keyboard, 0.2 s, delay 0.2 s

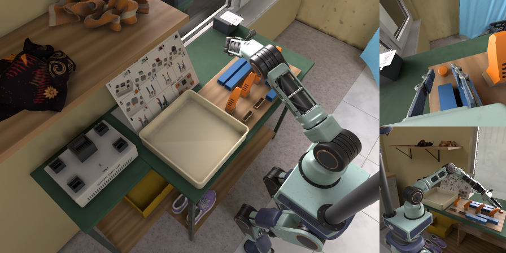R 336 1040 1165, 53 59 61, 76 -1 -65, 52. Base. Camera 1095, 0 84 54, 100 0 0

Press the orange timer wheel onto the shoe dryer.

> d2 f7 w3
